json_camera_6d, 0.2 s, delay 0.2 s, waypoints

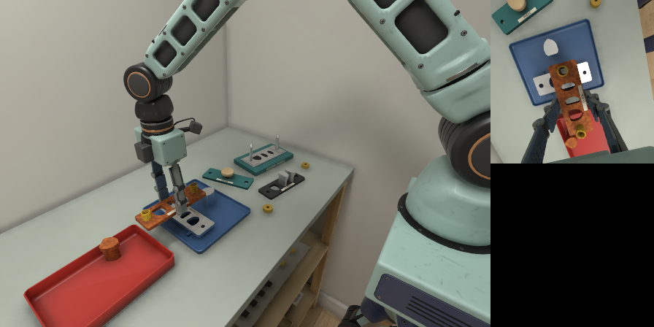R -175 86 641, 1 86 52, 75 33 -56, 57. Base. Camera 514, 1 -86 -52
{"arm": {"position": [-0.175, 0.086, 0.641], "rotation": [0.656, -0.395, 0.643, 0.755, 0.334, -0.565], "gripper": 0.057}, "base": [0.000, 0.000, 0.000]}

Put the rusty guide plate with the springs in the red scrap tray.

{"arm": {"position": [-0.235, 0.135, 0.577], "rotation": [0.685, -0.376, 0.624, 0.728, 0.350, -0.589], "gripper": 0.048}, "base": [0.000, 0.000, 0.000]}
